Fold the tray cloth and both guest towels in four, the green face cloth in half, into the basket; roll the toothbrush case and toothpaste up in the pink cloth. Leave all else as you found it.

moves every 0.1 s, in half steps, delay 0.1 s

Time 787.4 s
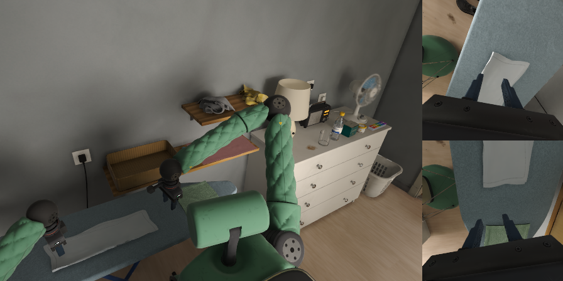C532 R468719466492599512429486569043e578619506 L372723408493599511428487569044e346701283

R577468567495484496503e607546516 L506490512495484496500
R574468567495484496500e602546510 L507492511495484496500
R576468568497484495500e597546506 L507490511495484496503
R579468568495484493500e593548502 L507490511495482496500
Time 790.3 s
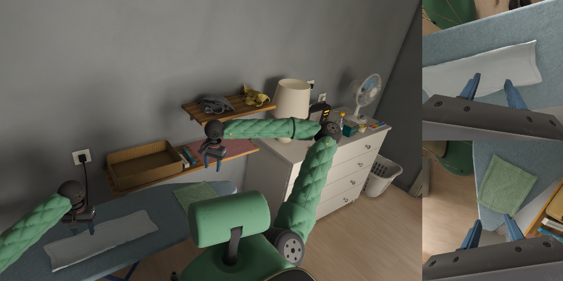C532 R512701507500600501409500542049e638647505 L387727429500600500400500491053e336694316

L526512526502472501500
L526512526500472500500
L524514524501472498500
L524514524501474498500
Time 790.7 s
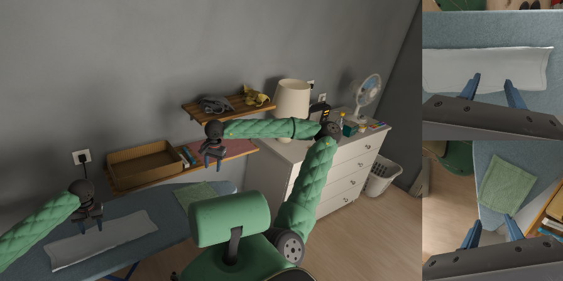C532 R512701507500600501409500542049e639647505 L392730435500600500405499469053e335692324

L519516521500478500500
L516518518500480500500
L511522512500486500500
L509526505502492501500
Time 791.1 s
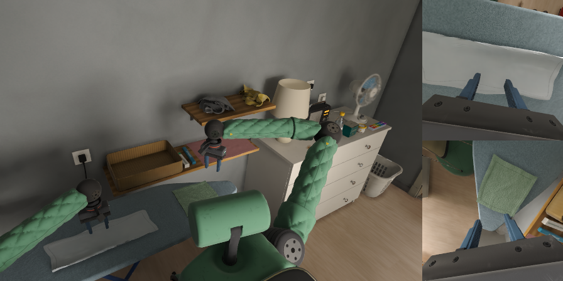C532 R512701507500600501409500542049e639647505 L396735440500600500412500453053e335693331

L506532502
L503532500
L501530498
L501524498
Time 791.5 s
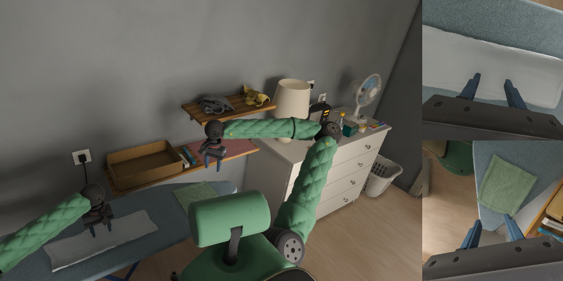C532 R512701507500600501409500542049e639647505 L397743441499600500414500450053e334696332

L501516498e499502504
L501508498500500500500
L501502498
hold
